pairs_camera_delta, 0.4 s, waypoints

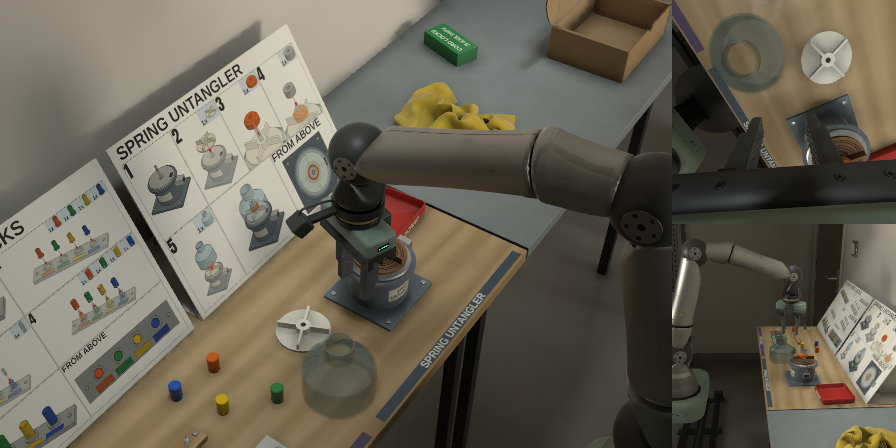R 28 77 1354, 0 73 68, -57 -56 60, 42. Camera 1125, 0 -74 -68

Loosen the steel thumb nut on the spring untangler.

position x=+39 y=-82 z=+89 rotation rx=-0.1 ry=+20.4 rz=+18.7
